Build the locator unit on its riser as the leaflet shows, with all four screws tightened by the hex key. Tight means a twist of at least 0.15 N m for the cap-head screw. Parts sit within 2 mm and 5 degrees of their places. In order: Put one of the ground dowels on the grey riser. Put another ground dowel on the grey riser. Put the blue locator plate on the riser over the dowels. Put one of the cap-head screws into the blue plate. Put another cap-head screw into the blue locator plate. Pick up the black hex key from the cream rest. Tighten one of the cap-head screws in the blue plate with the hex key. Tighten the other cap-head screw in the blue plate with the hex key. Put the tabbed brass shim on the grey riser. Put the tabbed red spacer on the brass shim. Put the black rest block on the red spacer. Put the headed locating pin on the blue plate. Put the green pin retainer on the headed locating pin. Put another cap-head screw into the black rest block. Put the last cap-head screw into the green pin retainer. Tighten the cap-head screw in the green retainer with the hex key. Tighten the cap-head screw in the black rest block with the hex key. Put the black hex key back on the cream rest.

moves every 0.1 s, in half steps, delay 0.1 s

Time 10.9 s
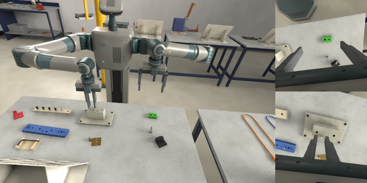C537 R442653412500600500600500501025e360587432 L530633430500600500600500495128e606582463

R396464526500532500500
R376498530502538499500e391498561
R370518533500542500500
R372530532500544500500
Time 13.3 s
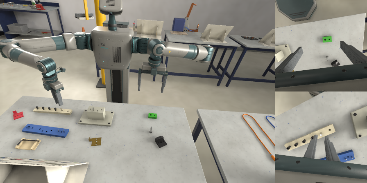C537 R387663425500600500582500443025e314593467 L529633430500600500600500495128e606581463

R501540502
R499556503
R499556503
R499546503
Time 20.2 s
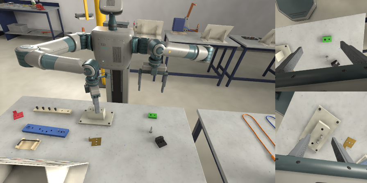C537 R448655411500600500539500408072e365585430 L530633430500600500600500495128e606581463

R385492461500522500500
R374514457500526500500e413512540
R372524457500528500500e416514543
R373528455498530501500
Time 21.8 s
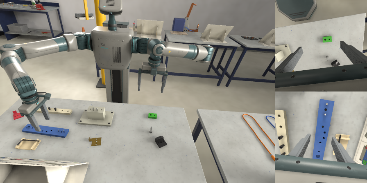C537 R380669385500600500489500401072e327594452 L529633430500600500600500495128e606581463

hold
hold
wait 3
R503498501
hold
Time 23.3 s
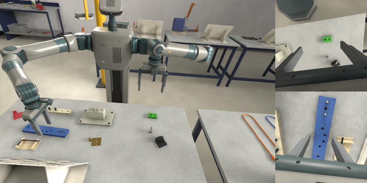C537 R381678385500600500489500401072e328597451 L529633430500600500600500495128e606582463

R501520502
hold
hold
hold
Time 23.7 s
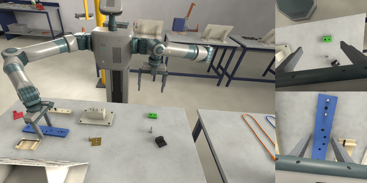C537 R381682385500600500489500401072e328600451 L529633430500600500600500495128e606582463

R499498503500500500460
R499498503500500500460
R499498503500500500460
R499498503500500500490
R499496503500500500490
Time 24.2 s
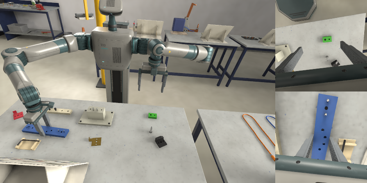C537 R381682385500600500489500401050e328600451 L529633430500600500600500495128e606582463

R499478503500500500490
R502454504
R517422508
R536402517
R560400533500498500500
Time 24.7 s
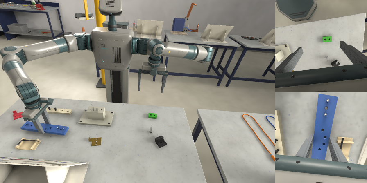C537 R382674386500600500489500401050e328598452 L529633430500600500600500495128e606582463

R582408543
R597424552500496500500e531458476
R605438557e537464471
R609448559500496500500e541468469
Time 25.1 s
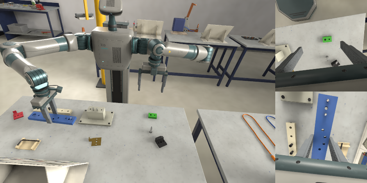C537 R395660392500600500490500401050e330590450 L529633430500600500600500495128e606582463

R611454560e551476462
R613456560501496497500e554472463
R613454560501496497500
R614456562
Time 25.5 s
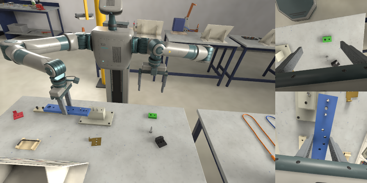C537 R413653402500600500492500400050e338585444 L529633430500600500600500495128e606581463

R614456562500496500500
R614458562500496500500
R611464560500496500500
R603484556
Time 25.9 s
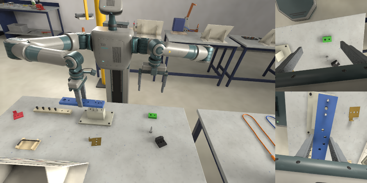C537 R433647412500600500494500400050e349580438 L529633430500600500600500495128e606581463

R589504549
R561524535
R533532521499498498500e529520485
R510526509e508514494
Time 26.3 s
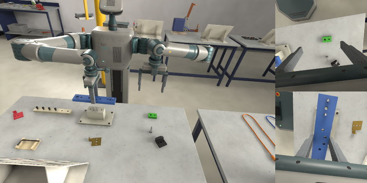C537 R447648420499600500495500400050e362578432 L530633430500600500600500495128e606581463

Re504506498
hold
hold
hold
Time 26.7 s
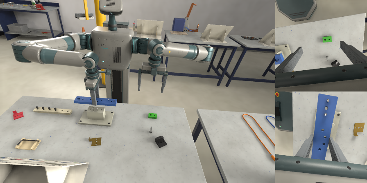C537 R447651420500600500495500400050e363580432 L529633430500600500600500495128e606581463

hold
R497494503
R496496502
R496498491
R498504479
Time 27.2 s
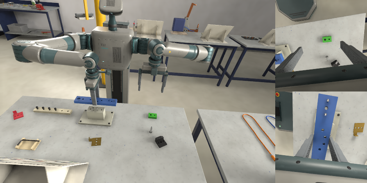C537 R447651420500600500495500400050e363580432 L529633430500600500600500495128e606581463

R497510473
R497516473
R497518484
R497518493
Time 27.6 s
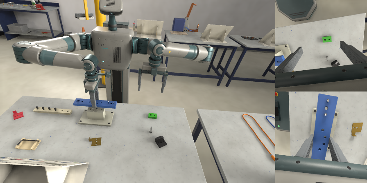C537 R447653416500600500495500400050e364582431 L530633430500600500600500495128e606581463

R498516501500498500500
R499514503
R499508503
hold
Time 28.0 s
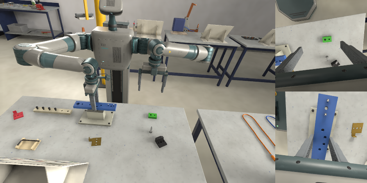C537 R447657415500600500496500400050e364584431 L529633430500600500600500495128e606581463

hold
hold
hold
hold
R497496503
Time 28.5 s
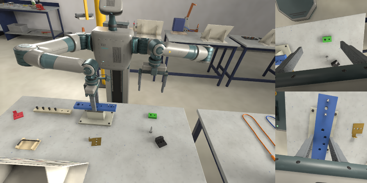C537 R447658415500600500496500400050e364585431 L529633430500600500600500495128e606581463

R495494504
hold
hold
hold
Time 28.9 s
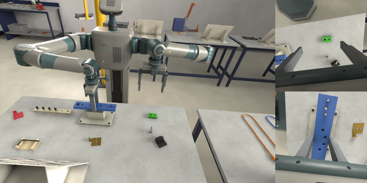C537 R447658415500600500496500400050e363585431 L529633430500600500600500495128e606581463

hold
R499506503
R499516503
R497520503
R498516501
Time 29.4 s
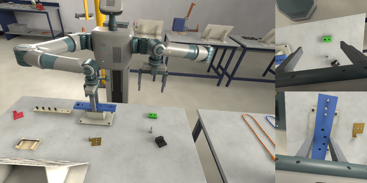C537 R447659415500600500496500400050e363586431 L529633430500600500600500495128e606581463

hold
R499502503
hold
hold
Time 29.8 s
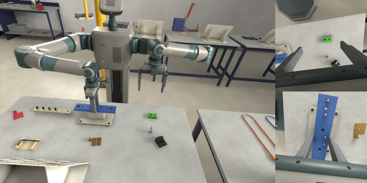C537 R447661415500600500496500400050e364587430 L529633430500600500600500495128e606581463

hold
R497496503500500500514
R497498503
hold
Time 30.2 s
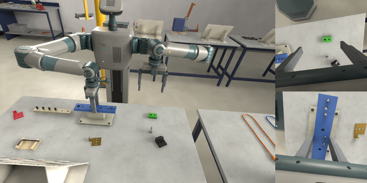C537 R447661415500600500496500400063e364587430 L529633430500600500600500495128e606581463

R499488503
R496466502500498500500
R476446504500486500500
R443436510500468500500
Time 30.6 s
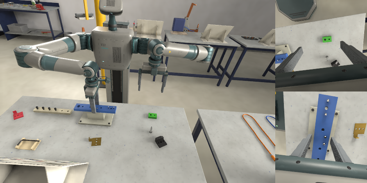C537 R447660415500600500496500400064e363586431 L529633430500600500600500495128e606581463

R405450517500444500500
R373474523500424500500e383496557
R354498526500408500500e375508570
R350510526500398500500
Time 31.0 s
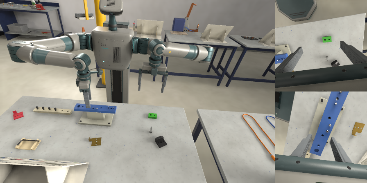C537 R434651417500600500523500403064e351583436 L530633430500600500600500495128e606581463

R350518526501392502500
R350518526501390502500
R350520526501392502500
R348520527501398502500
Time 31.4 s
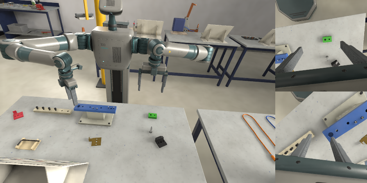C537 R409654420500600499574499433064e329586451 L529633430500600500600500495128e606581463

R358522525501412502500e410522605
R373526523501428502500e428516595
R405530517501448502500e447518573
R438532512501466502500e468518547
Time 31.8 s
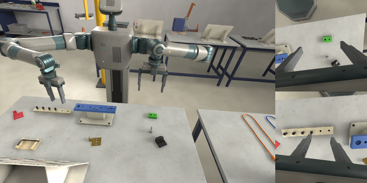C537 R385658424501600500598499480064e313591469 L529633430500600500600500495128e606581463

R468528507501482502500
hold
R496506502
hold
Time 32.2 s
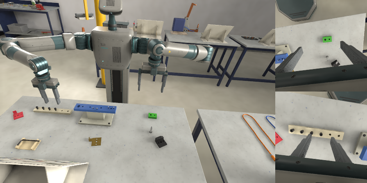C537 R377663425500600500600500495064e308593475 L529633430500600500600500495128e606581463

hold
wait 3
R503498501
hold
R503498501
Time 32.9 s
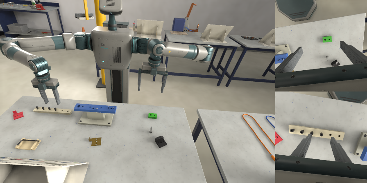C537 R377663425500600500600500495064e308593475 L529633430500600500600500495128e606581463

hold
hold
R501518502500500500460
R501538502
R499554503
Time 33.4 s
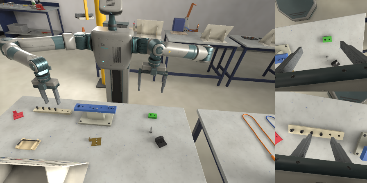C537 R377663425500600500600500495055e308594475 L529633430500600500600500495128e606581463

R499556503
R499548503
R502536504
R501520502
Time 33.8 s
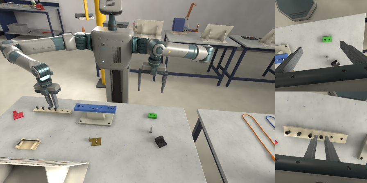C537 R377673425500600501600500495024e309598475 L529633430500600500600500495128e606581463

hold
R501502502
hold
hold
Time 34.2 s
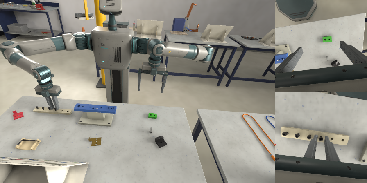C537 R377675425500600500600500495024e309599474 L529633430500600500600500495128e606581463

R499498503500500500476
hold
hold
hold
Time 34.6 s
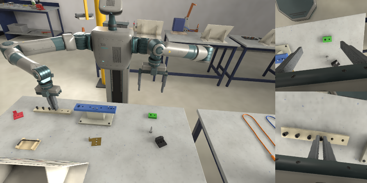C537 R377675425500600501600500495012e309599475 L529633430500600500600500495128e606581463

R501486502497498499500
R501462502
R509432500500490500500
R525406498500480500500e514454477 Le499500498
R550398494501468502500
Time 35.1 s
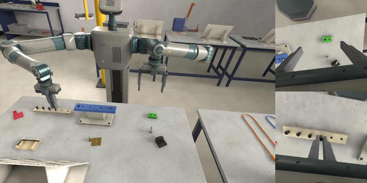C537 R378671425500600499600500497012e308597475 L529633430500600500600500495128e606581463

R575408487500458500500
R594428485500454500500
R600448485502452499500
R602460484500452500500
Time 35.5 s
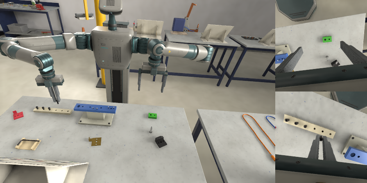C537 R388656423500600500598500518012e314590466 L529633430500600500600500495128e606581463

R600470485500452500500e577478421
R602474484500452500500e578478424
R604476483500452500500
R607476484499450498500
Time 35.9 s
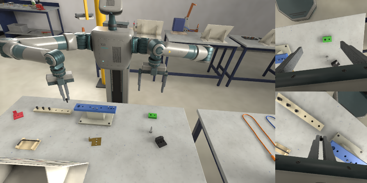C537 R405650420500600500590500544012e327586453 L529633430500600500600500495128e606581463

R611474484499450498500
R615476483499454498500
R616482482500458500500
R602494484500466500500e592496447
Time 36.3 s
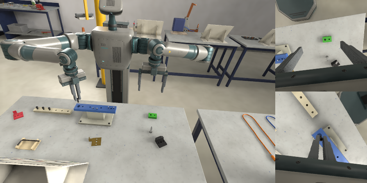C537 R423646418500600500573500568012e342583442 L529633430500600500600500495128e606581463

R574510490499476498500e567502464
R543516494
R517514499497494499500
hold
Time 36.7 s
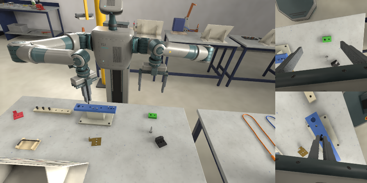C537 R438646415500600501562500579012e355583434 L530633430500600500600500495128e606581463

R499500503
hold
hold
hold
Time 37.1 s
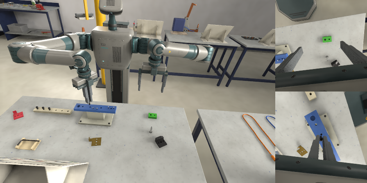C537 R439647415500600500561500579012e356583434 L529633430500600500600500495128e606581463

hold
R495498504
hold
hold
hold
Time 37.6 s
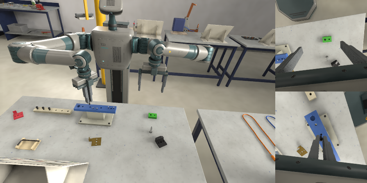C537 R438647415500600500561500579012e356583434 L529633430500600500600500495128e606581463

R496512502
R497524503
R497532503
R499528503
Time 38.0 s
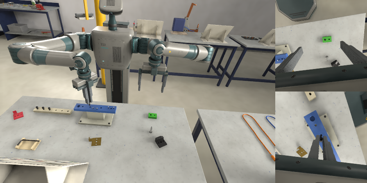C537 R438650415500600500561500579012e355584434 L530633430500600500600500495128e606581463

R498522501
R499516503
hold
hold
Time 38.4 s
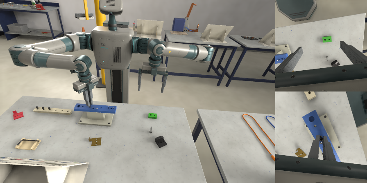C537 R438654415500600500561500579012e355587434 L529633430500600500600500495128e606581463

R498500501
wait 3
R499504503
R499512503
R497516503
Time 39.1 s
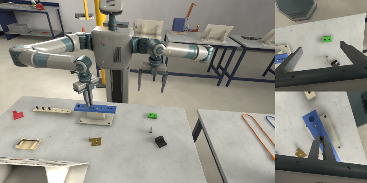C537 R438654415500600500561500579012e355588434 L529633430500600500600500495128e606581463

R497514503
hold
hold
R497502503
